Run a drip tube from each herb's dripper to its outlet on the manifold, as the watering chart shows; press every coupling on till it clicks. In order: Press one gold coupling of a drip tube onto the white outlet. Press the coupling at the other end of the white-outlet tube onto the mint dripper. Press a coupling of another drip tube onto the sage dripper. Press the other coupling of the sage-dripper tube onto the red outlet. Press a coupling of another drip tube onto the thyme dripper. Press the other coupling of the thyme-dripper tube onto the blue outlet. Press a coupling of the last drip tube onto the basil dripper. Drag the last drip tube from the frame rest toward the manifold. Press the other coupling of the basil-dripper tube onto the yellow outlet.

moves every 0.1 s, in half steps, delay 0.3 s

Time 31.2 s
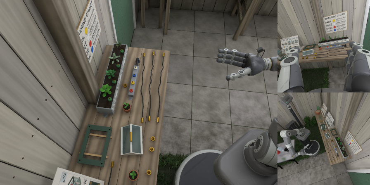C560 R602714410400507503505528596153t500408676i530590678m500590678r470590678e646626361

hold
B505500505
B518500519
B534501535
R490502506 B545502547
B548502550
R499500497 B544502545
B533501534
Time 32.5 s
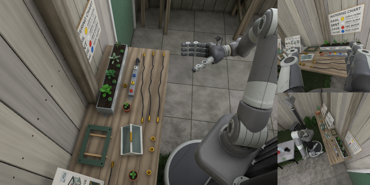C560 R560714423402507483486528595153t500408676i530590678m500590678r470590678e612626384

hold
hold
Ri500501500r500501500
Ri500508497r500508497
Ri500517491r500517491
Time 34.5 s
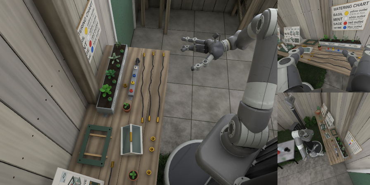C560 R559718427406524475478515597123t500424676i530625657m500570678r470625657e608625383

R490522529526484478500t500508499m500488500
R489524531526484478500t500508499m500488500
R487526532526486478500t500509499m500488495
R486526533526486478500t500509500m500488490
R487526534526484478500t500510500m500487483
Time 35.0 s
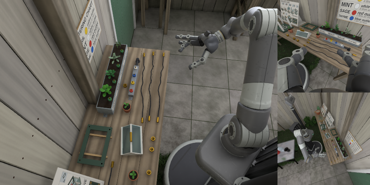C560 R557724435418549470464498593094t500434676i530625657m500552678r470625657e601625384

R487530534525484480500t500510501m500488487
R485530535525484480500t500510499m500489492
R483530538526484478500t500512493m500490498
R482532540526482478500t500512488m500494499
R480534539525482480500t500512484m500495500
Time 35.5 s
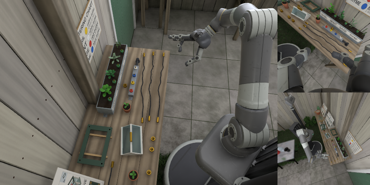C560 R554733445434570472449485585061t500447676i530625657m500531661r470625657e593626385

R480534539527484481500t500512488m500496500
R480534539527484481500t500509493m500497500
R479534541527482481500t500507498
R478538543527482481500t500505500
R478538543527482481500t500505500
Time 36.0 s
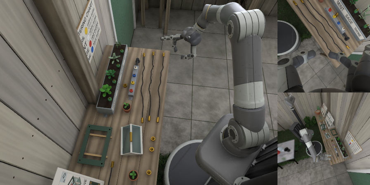C560 R549743456453586481432478570033t500467658i530625657m500523660r470625657e584629386

R477536540529482482500m500499500
R477538540529482482500t500505498i500498502m500494497r500498502
R476538542527480481500t500501500i500499500m500498500r500499500e453518498
R476538542527480481500t500503499i500498502m500495498r500498502
R476538539527480481500t500501501i500501499m500503502r500501499
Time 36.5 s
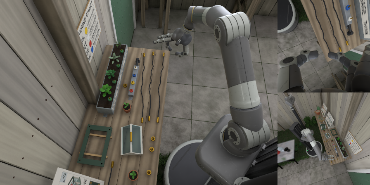C560 R543753468471596497417476550025t500473657i530625657m500521660r470625657e574634388

R479536537526482483500i500504496r500504496
R479536537528482484500i500503497m500504501r500503497
R480536535529480482500i500503497r500503497
R481532533527480481500i500504496m500501500r500504496
R481532529526480483500
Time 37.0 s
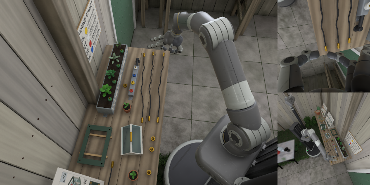C560 R537764480486598516406482528024t500475658i530622659m500522660r470622659e563640389

R483526525524482486500
R488522521520486489500
R492514514514492492500r500503497
R496512507508496493500
hold
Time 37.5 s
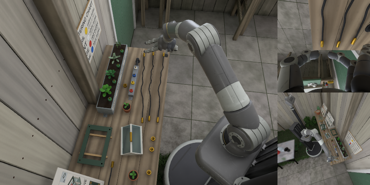C560 R533771489496593536401492508024t500475658i530622660m500522660r470622660e553646387

R500502500503498499500
hold
Rr500503497
R501502498
R504512498497504501500
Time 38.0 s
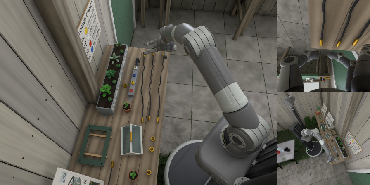C560 R532773490497592540400495505024t500475658i530622660m500522660r470621660e551648387

R506526497497508501500r500503497
R508538498497510501500
R507542495496510500500r500503497
R505536496r500503497
R501530498r500503497
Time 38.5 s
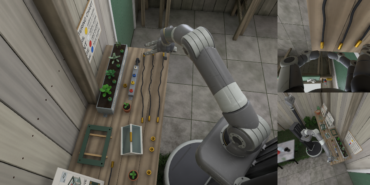C560 R533778489499592538401494510024t500475658i530622660m500522660r470619662e550651388

R500522500r500507494
R500514500
R500506500r500508493
Ri500503498r500503497
hold
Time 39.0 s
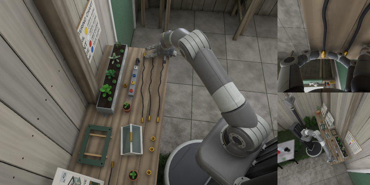C560 R534785489500593537401495513024t500475658i530622659m500522660r470620661e548655390

Rt500504500m500496500
Rt500505500m500495500
Rt500505500m500495500
Rt500504500i500499501m500495500
Rt500503500m500495500
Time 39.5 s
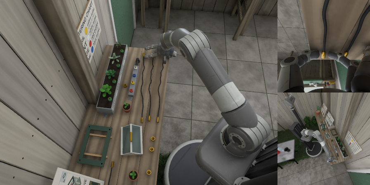C560 R534786489500593537401494513019t500478658i530625656m500520660r470625657e549656391

Rt500503500m500495500
Rt500504500m500495500
Rt500500499m500499499
Rt500508495i500496504m500487492r500496503
Rt500515491i500493506m500475484r500493506
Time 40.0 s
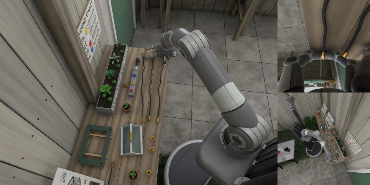C560 R534786489500593537401494513010t500481658i530625656m500514660r470625657e549656390

Rt500519488m500471479r500493506
Ri500492506m500470479r500492506
Rt500521487i500493506m500469478r500492506
Rt500521486i500492506m500469477r500492506
Rt500522485m500468476r500492505
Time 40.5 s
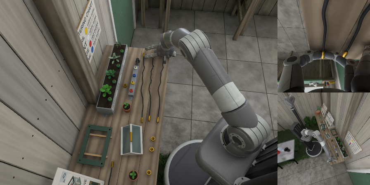C560 R534785489499593537401494513007t500482658i530622659m500512660r470617663e549655391

Ri500492506r500492505
Ri500492506r500492505
R500502500r500492505
R500496500r500492504
R503488499
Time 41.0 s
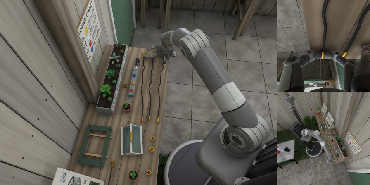C560 R534785489499593537401494513006t500483659i530618663m500512661r470605671e549655391

R502478501i500492505
R500470500t500521486i500492505m500469477r500496501
R497466498499502502500t500518489i500492505m500474482r500494502
R497466498497506505500t500514491i500492505m500478486r500492503
R494470499495510509500t500511493i500492505m500483490r500495502
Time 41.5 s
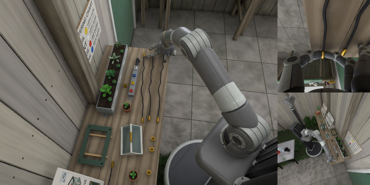C560 R534781488500593537401494513006t500483659i530608669m500512661r470596676e549653389

R489474496490514513500i500492504r500500501e513488501
R484476491486518520500i500496502r500503499e522488506
R481480489486522524500
R481482489485522526500t500512492i500499500m500481488r500502499
R477484487483522525500t500512493m500482489
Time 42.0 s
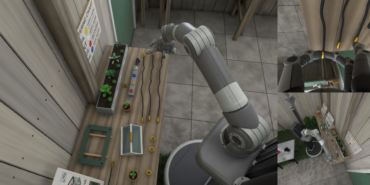C560 R531773487493595531404485524006t500483659i530597676m500512661r470591678e553648388

R477486487483522525500i500498500m500481488
R476490486485522526500i500498501m500482489
R477490484485522526500t500513492m500480487
R477490484485522526500m500481488
R472490484485522526500t500512493i500499500m500482489
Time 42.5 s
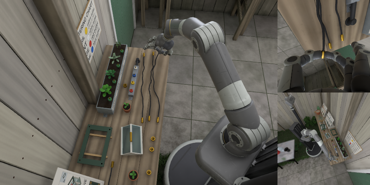C560 R524769483476595521418469547006t500483659i530595676m500512661r470593677e561645391

R471492481483522525500t500511493m500483489
R473490482483524525500t500512492m500481488r500501499
R473488482485524526500i500501500
R471486479485522526500t500512493m500482489
R471488479485522526500m500481488
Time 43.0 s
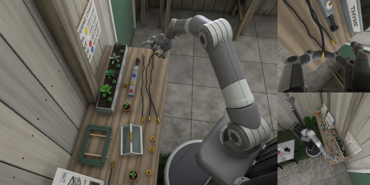C560 R517766479458589515439460569006t500483659i530593677m500512661r470593677e568644393

R470488480485522526500i500499500m500482489
R470490480485522526500m500481488
R469492478485524526500e520496505
R469494478485524526500t500514491i500501499m500478486e520498505
R469496478486522524500t500512492i500501500m500481488r500499501e526502510
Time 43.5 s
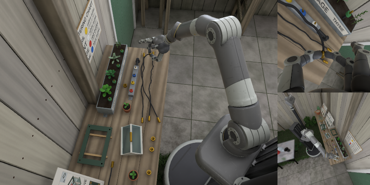C560 R508763473441579515466459585006t500483659i530593677m500512661r470594676e575642394

R471498479484522523500r500500501
R471500479483522525500t500512493m500482489
R469500478485524526500t500511493m500483489
R471500479486524524500t500512492m500481488
R472500477486522524500t500511493m500483489
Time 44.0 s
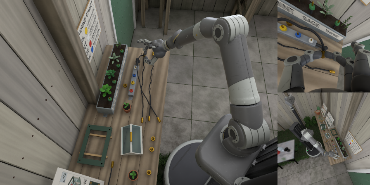C560 R500761468429568518492467594006t500483659i530595676m500512661r470594677e579641396

R471504479486522524500r500500499
R472504480485524526500
R474502481485524526500
R478502483486524524500t500512493m500481488
R478502485488520521500t500511493m500483489
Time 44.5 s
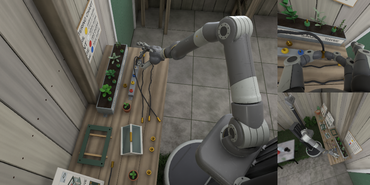C560 R491762462420553527520481596006t500483659i530594677m500512661r470594677e585645399

R482502487490516517500
R489502491493512512500
R494502494496508507500
hold
hold
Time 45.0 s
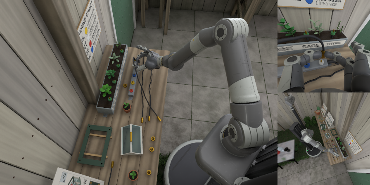C560 R485762458417540538541499591006t500483659i530594677m500512661r470594676e583649401

hold
R500500500499500502500
hold
R500498500500500500500
R500498500
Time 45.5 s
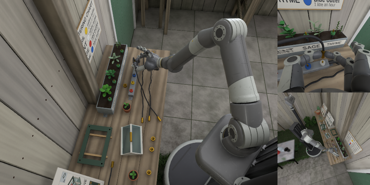C560 R485762458417539539542500591006t500483659i530594677m500512661r470594676e583650402

hold
hold
R503514499505498507500
R506528497511498513500
R505532498t500512493m500481488
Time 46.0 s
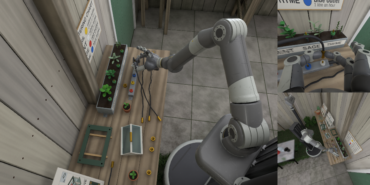C560 R485762458417539539542500591006t500483659i530594677m500512661r470594676e583650402

R501524498502500504500t500514491m500478485
R499516497i500499500m500479486r500500501
R500512500t500511493m500483489r500499501
R499510502
R500514500i500501500r500499500
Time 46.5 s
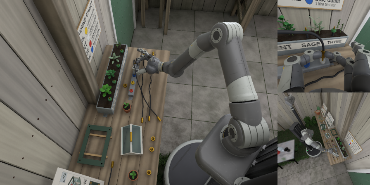C560 R486769458414532540542498591006t500483659i530594677m500512661r470594676e583658406

R501518498
R501524498t500512493m500481488r500501499
R501530498t500514492m500478486
R501534498t500516490m500475483e503528511
R501530498t500518489m500473481
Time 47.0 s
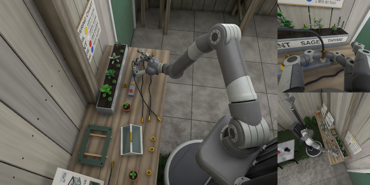C560 R486771458414531540542498591006t500483659i530594677m500512661r470593677e583661407

Rt500520487m500470478
Rt500521485m500468475
Rt500521486
hold
Rt500517490m500474483
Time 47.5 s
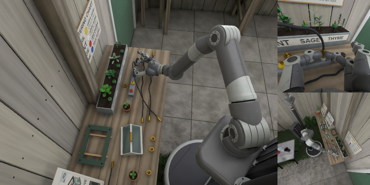C560 R486773458414531540542498591006t500483658i530594677m500512661r470594676e583664408

R500510500t500506497m500490495
R500502500t500499500m500501500
R500500500t500498500m500502500
Rt500496500m500504500
Rt500495500m500504500
Rt500493500i500515492m500507500r500514493
Ri500517491r500520489
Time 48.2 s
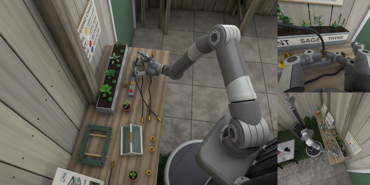C560 R486773458414532540542498591009t500482658i530594677m500514661r470594676e583663408

Rt500495500i500517490m500503500
Ri500515490m500501499r500517488
R504500493i500512491
R513496489i500510492r500509493
R524492486i500506495r500505496
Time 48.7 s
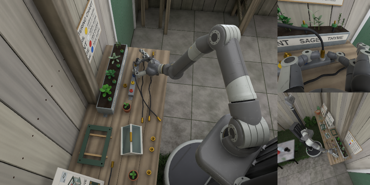C560 R486773458414532540542498591020t500477657i530612667m500520661r470613666e583663408

R532488484t500497500m500502500
R545486482t500500501i500502498
R553488475t500501500
R554488471498498499500m500501500e539476492
R551486471492498498500i500502498
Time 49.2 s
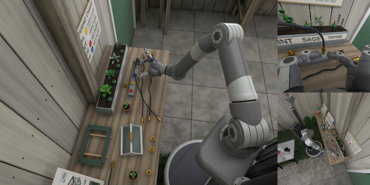C560 R492771455414532540542498591024t500474658i530624658m500521660r470624657e587658407

R547486467484496496500
R541486461479494493500i500503497
R535484458474492490500
R530484455468490487500
R525486452468492484500
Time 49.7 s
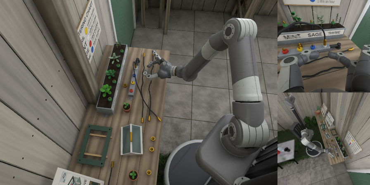C560 R506768446415538536540504591024t500475658i530623659m500522660r470624657e596648402

R520486452468492484500
R515486453469492485500e501458466
R514490455470494483500e495462468
R512490451471496481500
R508492449471496481500
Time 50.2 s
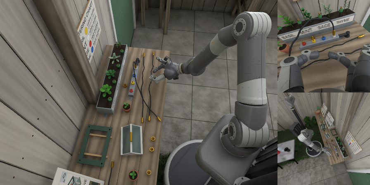C560 R513764433418556517536526590024t500475658i530622659m500522660r470624657e597634392

R508494449472496480500
R510494450475498479500
R510494446478498478500
R511496444479500476500
R513500445480502475500
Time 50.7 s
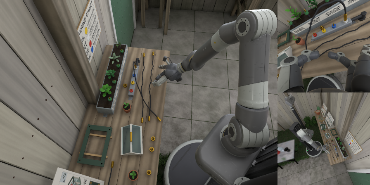C560 R517762419429570498539542582024t500475658i530622659m500522660r470624657e591624382

R514502443483502474500
R512504442484502472500
R508506445486502472500
R503508446487502470500
R502510448488504468500
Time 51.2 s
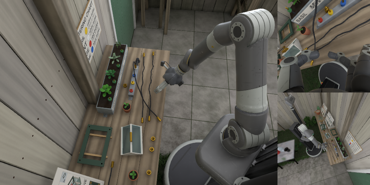C560 R521762403445582485551547572024t500475658i530622659m500522660r470624657e581617371

R499512449491506467500
R498514451492506466500
R494516453495504465500
R492516457496504463500
R493518459496506463500
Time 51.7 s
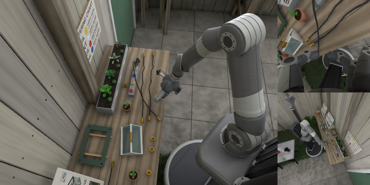C560 R523765388469592477566538564024t500475658i530622659m500522660r470624657e568615361

R492518461497508461500
R491518463497506461500
R490518465498506462500
R490516469498506467500
R493512475497504473500
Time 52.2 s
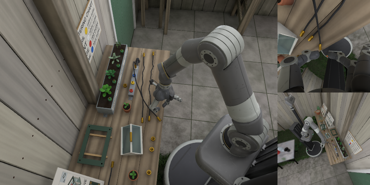C560 R522769376500596474580516558024t500475658i530622659m500522660r470624657e550620351

R495510484497502480500
R496506491500502488500
R498502495
hold
hold
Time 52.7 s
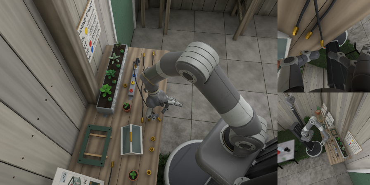C560 R521773370523593471584496554024t500475658i530622659m500522660r470624657e537627346

hold
R497514501498494499500
R497528501498488499500
R496538500498488499500
R497540501500488500500
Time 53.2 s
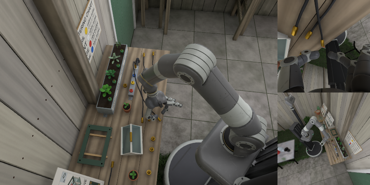C560 R521773369524593471584495554024t500475658i530622659m500522660r470624657e537627346

R499536502
R499530502
R500522500
R501514498
R500506500
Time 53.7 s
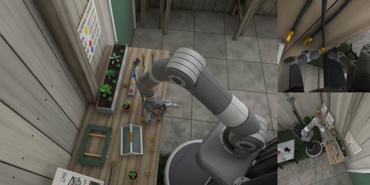C560 R520783370527592473578495562024t500475658i530622659m500522660r470624657e531635349

hold
hold
R500502500t500504501i500503497m500496500
Rm500495500
Rt500504501m500495500
Rt500503500i500503497m500495500
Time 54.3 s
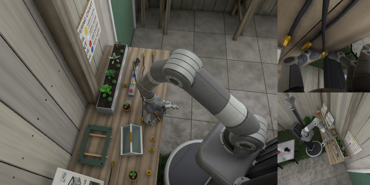C560 R520786369527592473578496562024t500476657i530622659m500522660r470624657e530636349

Rt500503500m500495500
Rt500503500m500495500
Rt500503500m500495500
Rt500502499i500503497m500495497
Rt500509495i500500499m500483490r500494505
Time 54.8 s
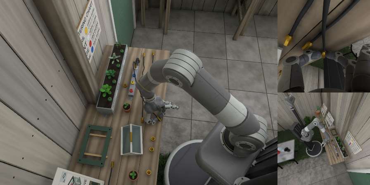C560 R520786369527592473578496562012t500480657i530621660m500515660r470624657e530636349

Rt500516490i500497503m500474480r500493506
Rt500517490i500494505m500474481r500492506
Rt500515492i500492506m500476485r500492506
Rt500512494i500490507m500481489r500492506
Rt500510495m500484491r500492505
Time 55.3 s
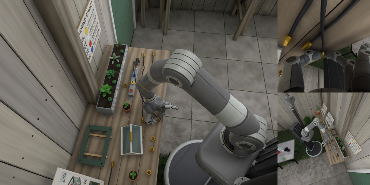C560 R520786369527592473578495562007t500482657i530617664m500512659r470619662e530636349

Rt500512494m500481488r500492505
Rt500515492i500497502m500477485r500492505
R502496501t500516491i500497502m500474482r500492505
R502488501t500518489i500498501m500471479r500492505
R500476500t500515491m500475483r500492504
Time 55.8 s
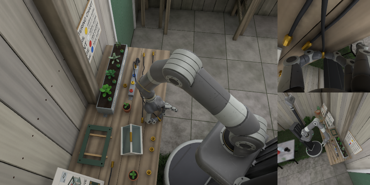C560 R520786369527592473578495562007t500482657i530607671m500512660r470607670e530636349

R498468499t500512493i500497502m500480487r500492504
R496466502503500502500t500509495i500495503m500485491
R492468507507498504500t500508495i500497501
R485468514512496507500i500502498r500499500
R477470519518496513500i500502499
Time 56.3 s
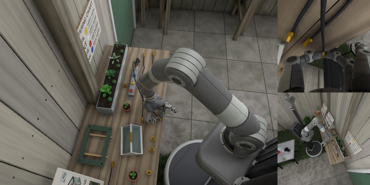C560 R520780369527593473578495562007t500483657i530604673m500512660r470595676e533631347

R470472524524494518500i500497501
R465472529528494520500i500496502r500501499
R461474533528492523500t500510495i500499500m500484490
R460478535530492524500t500512494i500498501m500481488
R457480535530492524500t500513492m500478485
